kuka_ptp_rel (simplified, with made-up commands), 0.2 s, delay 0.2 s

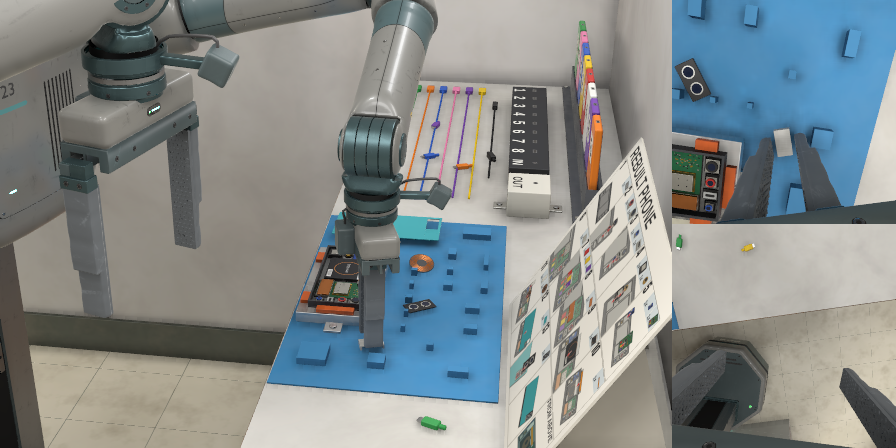R joints 120 54 -93 106 -66 106 -125, 523 -324 314, 0 0 -100, 0 -100 0, 128. L joints 106 23 -120 107 98 -64 112, 563 89 24, 0 0 -100, 56 -83 0, 25. Torso joints 620. Base. Camera 1047 -1011 768, -39 81 -44, 90 43 -1

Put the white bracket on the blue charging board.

L: PTP_REL {A1 -0.19, A2 -0.02, A3 -0.06, A4 -0.08, A5 -0.18, A6 0.09, A7 0.02}
